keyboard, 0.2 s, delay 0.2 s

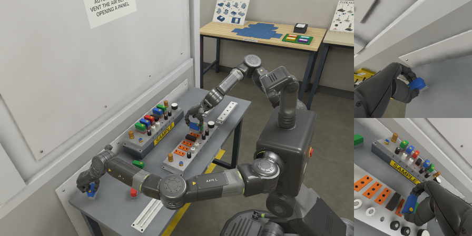R 46 865 1096, 0 100 -1, -85 1 52, 49, tips 15 15 125, 24 79 125, 6 79 125, -10 42 56, -22 42 51. L -426 904 725, -1 100 0, 100 1 -9, 18, tips 15 -31 124, 25 -64 125, 7 -64 125, -10 -43 56, -22 -42 51. Base. Camera 970, -3 60 80, 100 6 0

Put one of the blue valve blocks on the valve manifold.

R> a1 x15 L> x15
